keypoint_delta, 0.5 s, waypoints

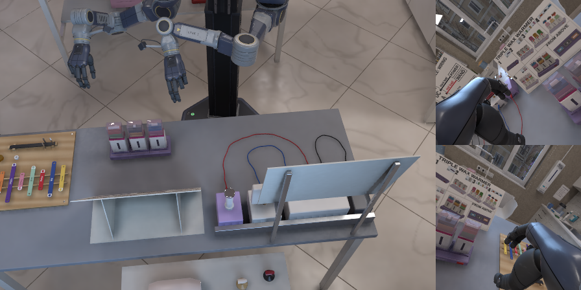R -504 1248 1137, 9 94 -32, -16 -30 -94, 57, tips 15 11 124, 24 83 126, 6 83 126, -10 41 66, -21 39 59. L -165 1247 1076, 19 96 -23, -6 24 97, 77, tips 15 -1 125, 24 -93 125, 6 -93 126, -10 -40 66, -22 -39 59. Base. Camera 1520, -1 83 56, 100 1 0

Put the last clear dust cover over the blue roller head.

done
